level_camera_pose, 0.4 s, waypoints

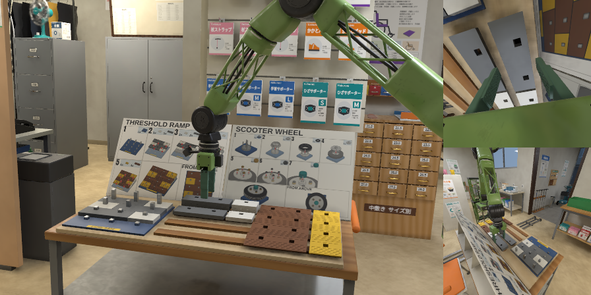R -33 413 1381, 0 100 0, 23 0 97, 70. Base. Camera 478, 1 19 98, 100 -3 0
R492603595500600500523500597070 B500500500

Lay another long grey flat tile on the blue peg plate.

R492609595
